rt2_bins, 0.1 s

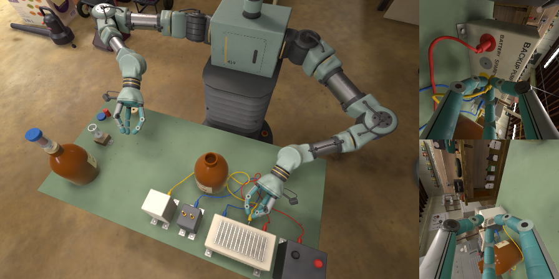R 543 -291 215, 86 24 -44, -50 37 -78, 23, tips 0 -20 147, 17 10 146, -17 10 146. L 642 204 83, 87 -31 -38, 49 56 67, 8, tips 0 11 145, 11 -5 146, -11 -5 146. Base. Camera 828 139 850, -47 -20 -86, -34 94 -3

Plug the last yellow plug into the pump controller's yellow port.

0 128 128 128 128 128 128 214 128 128 128 128 128 128 128 128 128 128 122 122 122 129 128 255 128 128 128 128 128 128 128 128 128 128 128 128
